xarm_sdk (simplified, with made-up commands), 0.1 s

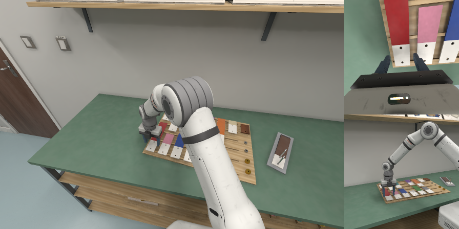R 502 378 47, 0 1 -100, -11 -99 0, 65. Base. Camera 6 166 698, 75 15 -65, 19 -98 0
arm.set_servo_cartesian([501.7, 378.1, 46.8, -179.7, 0.1, -6.6])
arm.set_gripper_position(501)
base.move(0.0, 0.0, 0.0)

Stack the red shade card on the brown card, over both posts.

arm.set_servo_cartesian([500.9, 378.0, 33.6, -179.7, 0.1, -6.6])
arm.set_gripper_position(447)
